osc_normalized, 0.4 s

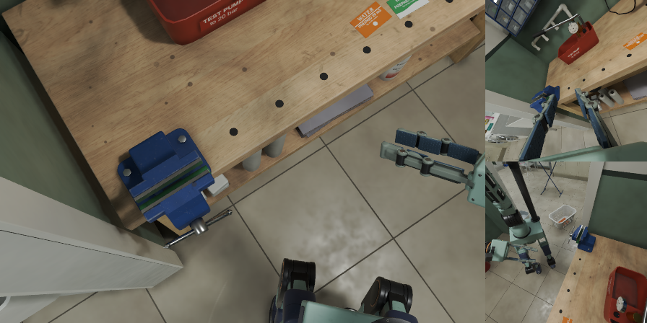R 372 75 1093, 28 84 -46, 70 -51 -50, 45. Camera 109 278 1813, 25 6 -97, 21 -98 -1

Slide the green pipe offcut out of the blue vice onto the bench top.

[-0.059, 0.273, -0.228, 0.458, 0.049, 0.349, 0.35]
